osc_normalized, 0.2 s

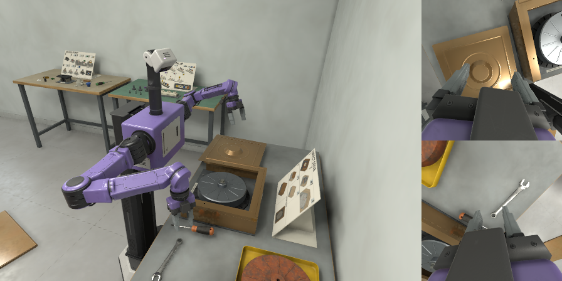R 372 -400 178, 14 -9 -99, -66 -75 -2, 45. L 377 407 275, 34 -16 -93, -43 -91 0, 94. Base. Camera 689 -1083 941, -27 84 -47, 94 33 3

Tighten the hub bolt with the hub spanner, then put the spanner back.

[-0.120, 0.084, -0.173, 0.092, 0.044, -0.527, 0.04, 0.000, 0.000, 0.000, 0.000, 0.000, 0.000, -0.99, 0.000, 0.000, 0.000]
